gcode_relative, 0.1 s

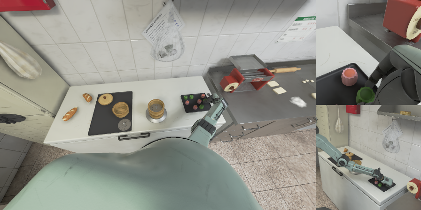R 846 -119 31, 17 43 -88, 93 -38 0, 16, tips 19 32 149, 20 81 150, 8 52 89, -14 48 80. Base. Head 26 56. Camera 94 31 847, 50 25 -83, 44 -90 0

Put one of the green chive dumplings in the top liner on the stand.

G91 G1 X0.2 Y-0.1 Z1.0 A0.0 B0.0 C0.0 S0.0
M100 (middle) 0.0 0.0 -2.0
M100 (ring) 0.0 0.0 -3.0
